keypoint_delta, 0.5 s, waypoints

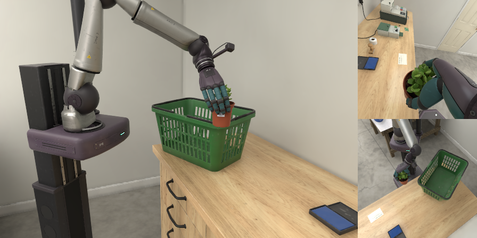R 150 199 826, 33 94 0, -1 0 -100, 65, tips 15 7 124, 21 86 125, 4 87 125, -12 82 122, -28 83 109. Camera 527, 0 28 96, 100 0 0

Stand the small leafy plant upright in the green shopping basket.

R489481690455501515522502561t501518499i500490500m500493499r500498500l500500500
